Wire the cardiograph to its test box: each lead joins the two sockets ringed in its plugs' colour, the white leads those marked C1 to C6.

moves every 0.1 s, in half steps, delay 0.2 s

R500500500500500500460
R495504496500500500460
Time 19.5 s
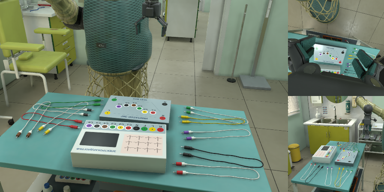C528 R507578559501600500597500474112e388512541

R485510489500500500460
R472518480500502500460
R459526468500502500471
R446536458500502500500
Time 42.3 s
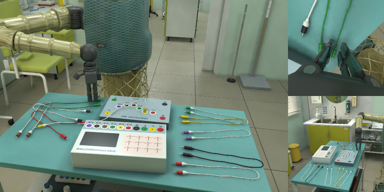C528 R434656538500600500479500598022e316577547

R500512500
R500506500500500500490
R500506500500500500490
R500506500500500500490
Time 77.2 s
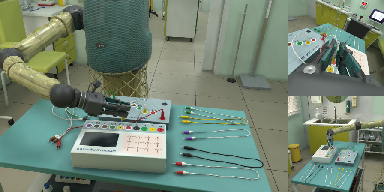C528 R479625459592534517518500402012e343605535

R494518493
R498516499
R504512502
R504510502
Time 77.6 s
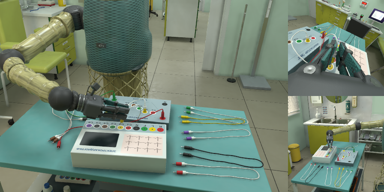C528 R478628457593534517518500402012e343607535

R503508499
R503506499
R503506499
R502506501
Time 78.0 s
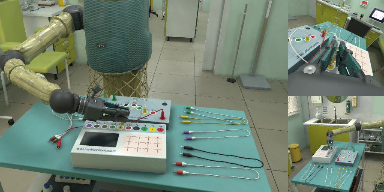C528 R479630457592534517518500402012e344608535

R502506501
R500504500
R498504499
R496502498
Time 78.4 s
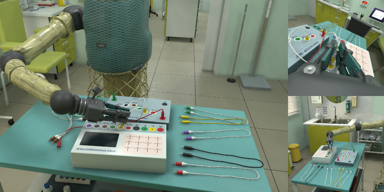C528 R479631458592534517518500402012e344609535

R492502499500500506500
R490500498497500514500
R488500497495500517500e492448493
R486500497497500518500
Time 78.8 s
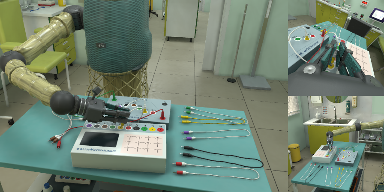C528 R478631458591537517519500402012e343606535

R486502497497500518500
R488504497497500518500
R488506497498502516500
R490506498497500512500
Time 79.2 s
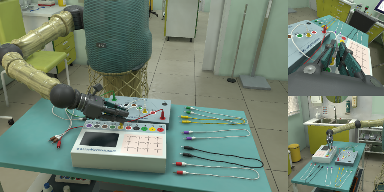C528 R477630457587547516519500402012e343597533

R492506499499500508500
hold
R496506498
hold
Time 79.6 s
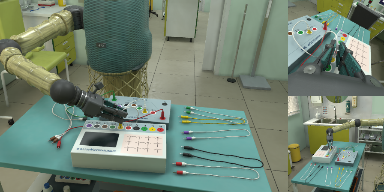C528 R476630457584552515518500402012e343594533

hold
R500510500
R502512501
R504514502
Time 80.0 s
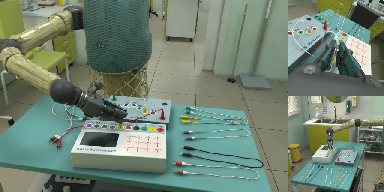C528 R476631457584552515518500402012e343594533

R504516502
R504520502
R504522500
R504522500
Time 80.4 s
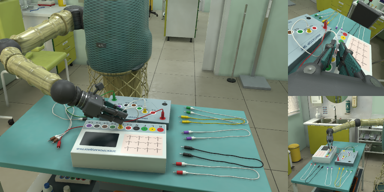C528 R476632457584553515518499402012e343594533

R504522500
R504522502
hold
hold
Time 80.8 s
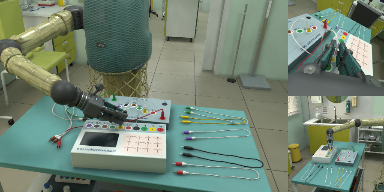C528 R476633457584553515518500402012e343595533

R502508501
R500502500
R500500500
R500498500
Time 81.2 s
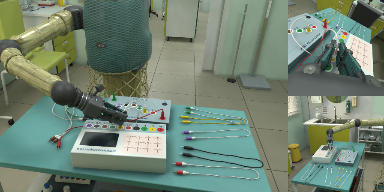C528 R476633457584553515518500402012e343595533

hold
R500502500500500500510
R500502500500500500507
hold
R502500501
R499498502
